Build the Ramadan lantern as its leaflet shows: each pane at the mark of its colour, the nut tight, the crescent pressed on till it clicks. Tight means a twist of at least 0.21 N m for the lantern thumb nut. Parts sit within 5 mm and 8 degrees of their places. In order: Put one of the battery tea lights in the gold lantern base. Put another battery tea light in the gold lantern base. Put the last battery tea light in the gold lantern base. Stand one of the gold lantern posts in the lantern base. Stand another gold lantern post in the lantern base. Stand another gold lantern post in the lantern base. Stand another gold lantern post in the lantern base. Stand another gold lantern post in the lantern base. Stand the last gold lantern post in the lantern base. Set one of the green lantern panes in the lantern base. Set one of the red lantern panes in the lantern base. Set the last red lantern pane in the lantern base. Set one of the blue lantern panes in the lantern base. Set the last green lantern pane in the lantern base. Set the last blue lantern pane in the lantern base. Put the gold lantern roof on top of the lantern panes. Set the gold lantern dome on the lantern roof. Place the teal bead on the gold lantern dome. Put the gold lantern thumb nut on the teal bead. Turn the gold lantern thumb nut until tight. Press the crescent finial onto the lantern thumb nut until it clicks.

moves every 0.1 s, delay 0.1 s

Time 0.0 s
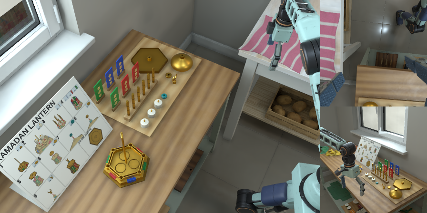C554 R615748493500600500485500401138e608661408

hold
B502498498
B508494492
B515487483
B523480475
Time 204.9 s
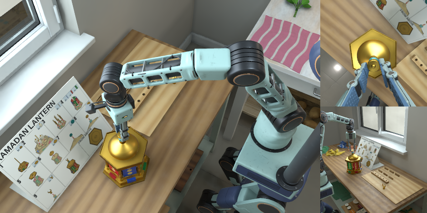C554 R470746400500600500456500590029e553653392

hold
hold
R497500501500500500510
R497500501500500500508
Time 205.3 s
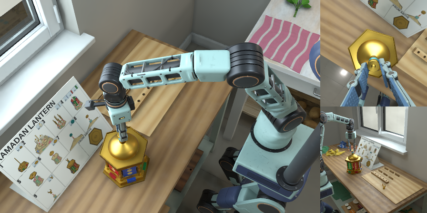C554 R469746400500600500464500593030e553654392

hold
hold
R501500499500488501500
R500500499500467501500
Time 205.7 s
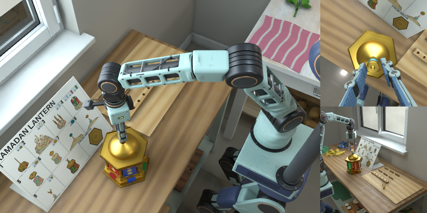C554 R469746400500600500458500591037e553653392

R500500500500451500500
R500500500500447500500
R500500500500447500500
R500499500500446500500
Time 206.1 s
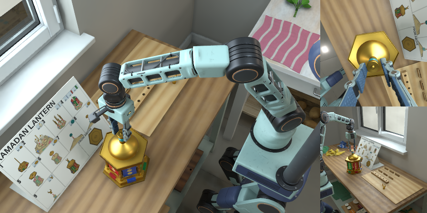C554 R469746400500600500407500538037e553652397

R500500500500446500500
R500500500500446500500
R500500500500445500500
R500499500499446500500
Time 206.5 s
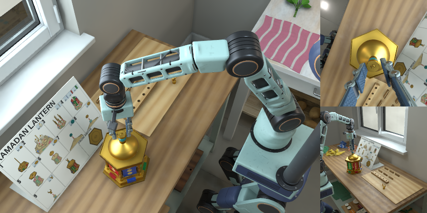C554 R469746400500600501409500458037e553652401

R500500500499447500500
R500500500500447500500
R500500500500446500500
R500500500500446500500
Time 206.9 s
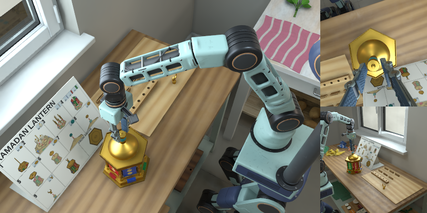C554 R469746400500600500467500406037e553652406

R500500500500447500500e500499506
R500500500500447500500
R500500500500446500500
R500500500500446500500
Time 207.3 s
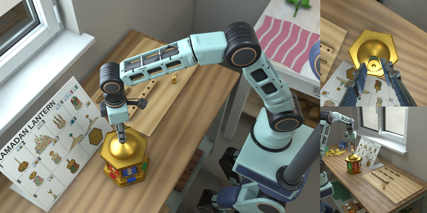C554 R469746400500600500545500411037e552652409

R500500500500447501500
R500500500500446501500
R501499500500446500500
R500500500500446500500
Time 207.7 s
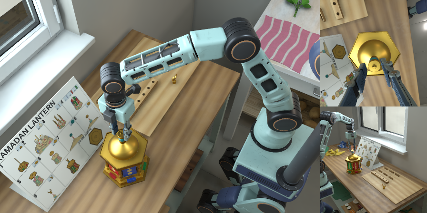C554 R469746400500600500596500471037e552652414

R500500500500447500500
R500500500500447500500
R500500500499459500500
R500500500499479500500
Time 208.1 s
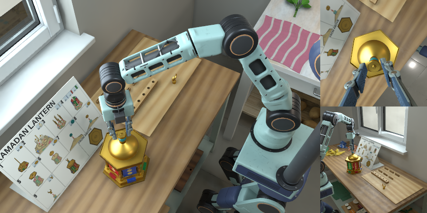C554 R469746400500600500591500542037e551653418

hold
hold
R500500500500501500463
hold
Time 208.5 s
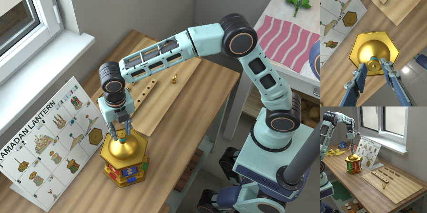C554 R469746400500600500588500547035e551653419

hold
hold
hold
hold
